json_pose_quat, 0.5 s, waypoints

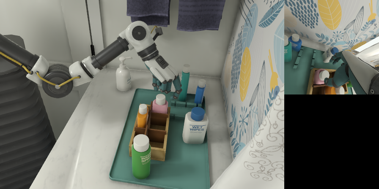R 553 -432 162, 1 1 -100, 50 -87 -1, 55, tips 15 11 125, 24 82 125, 6 81 125, -10 40 66, -21 39 59. Base. Camera 188 -989 674, 35 70 -62, 90 -44 1
{"arm": {"position": [0.553, -0.432, 0.162], "rotation": [0.004, -0.967, -0.256, -0.005], "gripper": 0.055, "thumb": [0.015, 0.011, 0.125], "index": [0.024, 0.082, 0.125], "middle": [0.006, 0.081, 0.125], "ring": [-0.010, 0.040, 0.066], "little": [-0.021, 0.039, 0.059]}, "base": [0.000, 0.000, 0.000]}

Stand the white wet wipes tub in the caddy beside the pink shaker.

{"arm": {"position": [0.607, -0.529, 0.169], "rotation": [0.003, -0.962, -0.274, -0.003]}}
